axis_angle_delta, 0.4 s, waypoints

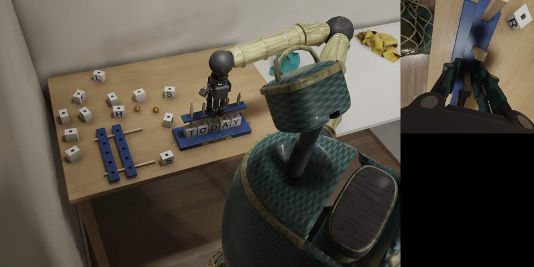R 478 -296 142, 0 0 -100, 85 -53 0, 36. Base. Camera -58 623 1178, 36 -56 -75, -80 -60 6

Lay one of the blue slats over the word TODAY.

position: 0.0 0.1 -3.1; rotation: 0.44 0.32 -0.84 0.6; gripper: 5.4
base: 0.0 0.0 0.0
